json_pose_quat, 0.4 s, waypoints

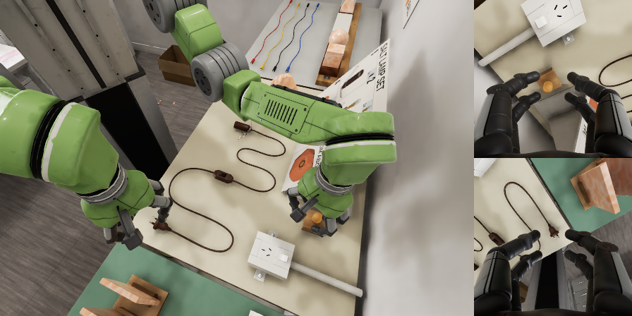R 438 -68 179, -7 0 -100, -4 -100 0, 36, tips 18 -26 147, 18 26 146, -18 26 146, -18 -26 146. L 616 223 108, -1 0 -100, -100 -3 1, 40, tips 18 28 147, 18 -27 147, -18 -27 146, -18 27 147. Base. Camera 677 -6 590, -48 32 -82, 60 80 -4
{"right": {"position": [0.438, -0.068, 0.179], "rotation": [0.000, 0.999, -0.021, -0.034], "gripper": 0.036, "thumb": [0.018, -0.026, 0.147], "index": [0.018, 0.026, 0.146], "middle": [-0.018, 0.026, 0.146], "ring": [-0.018, -0.026, 0.146]}, "left": {"position": [0.616, 0.223, 0.108], "rotation": [0.004, 0.716, -0.698, -0.002], "gripper": 0.040, "thumb": [0.018, 0.028, 0.147], "index": [0.018, -0.027, 0.147], "middle": [-0.018, -0.027, 0.146], "ring": [-0.018, 0.027, 0.147]}, "base": [0.000, 0.000, 0.000]}

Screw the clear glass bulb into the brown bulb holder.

{"right": {"rotation": [0.000, 0.999, -0.025, -0.032]}, "left": {"position": [0.632, 0.236, 0.101], "rotation": [-0.001, 0.840, -0.542, 0.002], "index": [0.018, -0.028, 0.147], "middle": [-0.018, -0.028, 0.147], "ring": [-0.018, 0.028, 0.147]}}
